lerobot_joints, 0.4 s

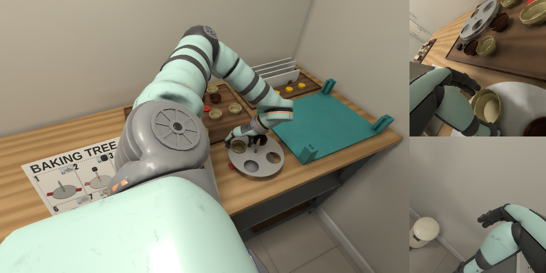R joints 5 90 26 92 -122 99 153, 402 -541 383, 0 0 -100, 100 0 0, 81, tips 13 -10 103, 18 89 104, 3 90 105. L joints 65 78 -97 100 -122 107 -25, 311 437 56, 1 0 -100, 90 -45 1, 62, tips 13 -2 105, 18 -76 106, 3 -77 105. Torso joints 363. Base. Head 67 48. Camera 36 72 611, 24 61 -75, 92 -39 -3
{"right_j1.pos": 5.4, "right_j2.pos": 90.1, "right_j3.pos": 26.2, "right_j4.pos": 91.7, "right_j5.pos": -121.5, "right_j6.pos": 99.3, "right_j7.pos": 152.7, "right_grip.pos": 100, "right_thumb_x.pos": 12.6, "right_thumb_y.pos": -10.3, "right_thumb_z.pos": 103.3, "right_index_x.pos": 17.8, "right_index_y.pos": 89.0, "right_index_z.pos": 104.3, "right_middle_x.pos": 3.4, "right_middle_y.pos": 89.6, "right_middle_z.pos": 105.3, "left_j1.pos": 65.3, "left_j2.pos": 77.6, "left_j3.pos": -96.9, "left_j4.pos": 100.1, "left_j5.pos": -122.2, "left_j6.pos": 106.9, "left_j7.pos": -25.1, "left_grip.pos": 77, "left_thumb_x.pos": 12.5, "left_thumb_y.pos": -2.0, "left_thumb_z.pos": 104.6, "left_index_x.pos": 17.8, "left_index_y.pos": -76.4, "left_index_z.pos": 105.6, "left_middle_x.pos": 3.2, "left_middle_y.pos": -77.3, "left_middle_z.pos": 105.5, "t1.pos": 363.0, "forward.pos": 0.0, "left.pos": 0.0, "turn_left.pos": 0.0, "pan.pos": 67.3, "tilt.pos": 48.4}

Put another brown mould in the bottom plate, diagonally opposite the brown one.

{"right_j1.pos": 5.2, "right_j2.pos": 90.0, "right_j3.pos": 26.3, "right_j4.pos": 91.8, "right_j5.pos": -121.6, "right_j6.pos": 99.3, "right_j7.pos": 152.7, "right_grip.pos": 100, "right_thumb_x.pos": 12.6, "right_thumb_y.pos": -10.3, "right_thumb_z.pos": 103.3, "right_index_x.pos": 17.8, "right_index_y.pos": 89.0, "right_index_z.pos": 104.3, "right_middle_x.pos": 3.4, "right_middle_y.pos": 89.6, "right_middle_z.pos": 105.3, "left_j1.pos": 67.0, "left_j2.pos": 80.8, "left_j3.pos": -97.3, "left_j4.pos": 102.0, "left_j5.pos": -122.1, "left_j6.pos": 108.5, "left_j7.pos": -27.0, "left_grip.pos": 84, "left_thumb_x.pos": 12.5, "left_thumb_y.pos": 1.1, "left_thumb_z.pos": 104.6, "left_index_x.pos": 17.8, "left_index_y.pos": -79.5, "left_index_z.pos": 105.6, "left_middle_x.pos": 3.6, "left_middle_y.pos": -80.2, "left_middle_z.pos": 105.5, "t1.pos": 363.0, "forward.pos": 0.0, "left.pos": 0.0, "turn_left.pos": 0.0, "pan.pos": 67.3, "tilt.pos": 48.4}
